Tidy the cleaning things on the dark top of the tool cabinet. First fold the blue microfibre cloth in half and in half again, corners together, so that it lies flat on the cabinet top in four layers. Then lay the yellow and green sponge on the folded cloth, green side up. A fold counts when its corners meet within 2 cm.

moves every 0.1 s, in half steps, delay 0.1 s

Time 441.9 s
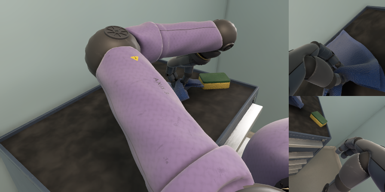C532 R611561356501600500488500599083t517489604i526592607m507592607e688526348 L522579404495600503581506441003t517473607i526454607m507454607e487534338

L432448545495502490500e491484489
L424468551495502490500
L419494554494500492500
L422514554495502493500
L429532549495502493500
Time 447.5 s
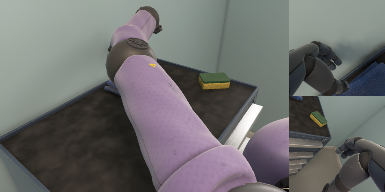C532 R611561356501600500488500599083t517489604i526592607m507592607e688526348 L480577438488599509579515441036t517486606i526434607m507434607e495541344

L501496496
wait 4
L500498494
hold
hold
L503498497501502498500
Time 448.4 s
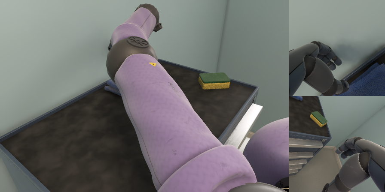C532 R611561357501600500488500599083t517489604i526592607m507592607e688526348 L480577438488599508579514440036t517486606i526434607m507434607e495541343

L511508502500508494500
L521520510499516489500
L527530515502520486500
L528530516502522486500
L525526514502520486500
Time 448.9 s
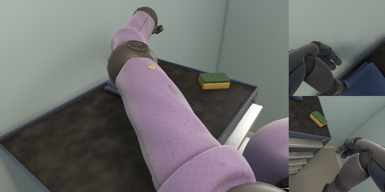C532 R611561357501600500488500599083t517489604i526592607m507592607e688526348 L483582441496599509574509433036t517486606i526434607m507434607e495544344

L522520511500514487500
L513510503500508494500
hold
hold
hold
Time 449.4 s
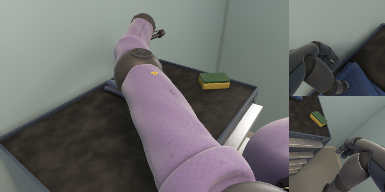C532 R611561357501600500488500599083t517489604i526592607m507592607e688526348 L488586444505599509566504425036t517486606i526434607m507434607e497547345

hold
L500506497502500501500t500497500i500502500m500501500
L500514500503500503500t501492499i500504499m500502499
L500520500502498504500t500497500i500501500m500501500
L500518497t500494499i500504499m500502499
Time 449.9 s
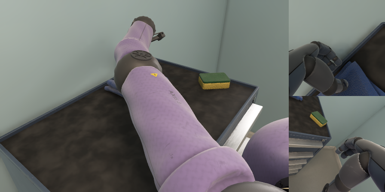C532 R611561357501600500488500599083t517489604i526592607m507592607e688526348 L488590445503599510566506425029t517481605i526436606m507436606e498549346

L501516496t499500500i500501500m500501500
L500512494t500495499i500504499m500502500
L501506496t500501500i500501500m500500501
Lt501495499i500504499m500501500
Lt500503501i500500501
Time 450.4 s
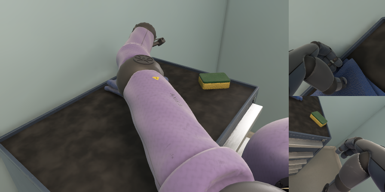C532 R611561357501600500488500599083t517489604i526592607m507592607e688526348 L488593445503599510566506426025t517478605i526438606m507438606e498551346

hold
hold
L500498494498502499500
L500500494494502498500
Lt500502500
L502498494498500499500
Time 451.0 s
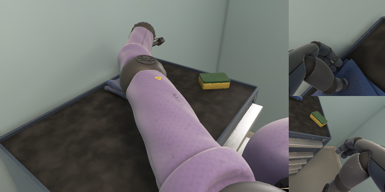C532 R611561357501600500488500599083t517489604i526592607m507592607e688526348 L487593445504600508566503425027t517480606i526438606m507438606e502551347

hold
hold
hold
hold
L502498491
hold
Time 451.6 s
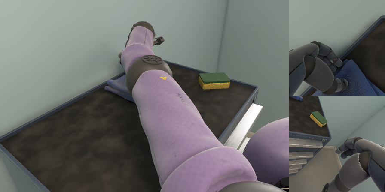C532 R611561357501600500488500599083t517489604i526592607m507592607e688526348 L488593445505600508566503425028t517482606i526438606m507438606e502551347

hold
L501496493
Lt499500500
hold
L501498493t500495500i500505500m500505500
L503498490
L505496488498498499500t500495500i500505500m500505500
